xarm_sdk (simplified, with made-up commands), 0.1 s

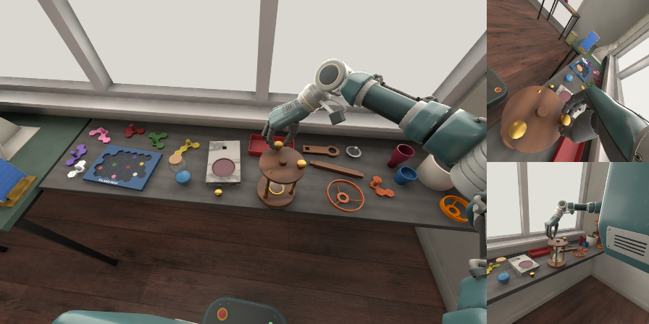R 556 -21 203, 0 0 -100, -24 97 0, 20, tips 15 29 125, 24 65 126, 6 65 126, -10 40 66, -22 39 59. Base. Camera 127 9 665, 59 11 -80, 18 -98 0
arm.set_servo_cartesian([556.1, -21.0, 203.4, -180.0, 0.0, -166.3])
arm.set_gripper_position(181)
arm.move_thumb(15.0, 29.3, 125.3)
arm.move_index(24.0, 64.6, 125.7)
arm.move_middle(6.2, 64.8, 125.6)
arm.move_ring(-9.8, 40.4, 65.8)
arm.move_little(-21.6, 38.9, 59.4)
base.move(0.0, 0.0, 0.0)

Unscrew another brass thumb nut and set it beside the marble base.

arm.set_servo_cartesian([555.3, -19.5, 201.6, -179.6, -0.1, -141.3])
arm.set_gripper_position(35)
arm.move_thumb(16.0, 43.3, 120.3)
arm.move_index(23.0, 60.6, 123.7)
arm.move_middle(6.3, 58.9, 122.6)
arm.move_ring(-9.8, 40.4, 62.8)
arm.move_little(-20.6, 38.9, 57.4)
base.move(-0.1, 0.0, 0.0)
